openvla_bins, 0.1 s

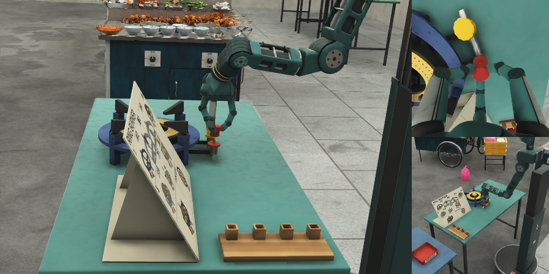R 27 -31 1606, -5 94 34, 71 28 -65, 25, tips 0 -21 151, 19 11 152, -18 10 152. Base. Camera 614, 5 -94 -34

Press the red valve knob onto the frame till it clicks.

127 130 128 128 128 128 55 128 128 128 128 128 128 128 128 128 128 128 128
